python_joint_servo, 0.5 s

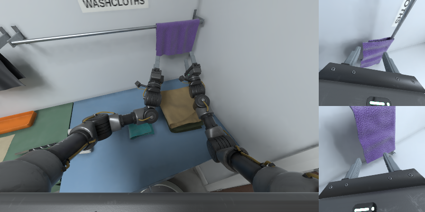R joints 34 3 -14 75 4 13 105, 779 -172 1065, 85 18 50, -47 -18 86, 64. L joints 52 5 -83 78 70 -23 -81, 704 16 1076, 90 -8 43, -44 -19 88, 65. Torso joints 713. Base. Head 0 50. Camera 126 0 1405, 64 0 -77, 0 -100 0
right.servo_j([0.586, 0.048, -0.249, 1.301, 0.067, 0.227, 1.831])
right.gripper.move(0.064)
left.servo_j([0.913, 0.084, -1.451, 1.361, 1.224, -0.394, -1.410])
left.gripper.move(0.065)
torso.move(0.713)
base.move(0.000, 0.000, 0.000)
head.move(0.000, 0.878)

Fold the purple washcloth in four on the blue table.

right.servo_j([0.642, 0.041, -0.239, 1.197, 0.062, 0.272, 1.835])
left.servo_j([0.936, 0.041, -1.422, 1.228, 1.148, -0.365, -1.312])
head.move(0.002, 0.878)
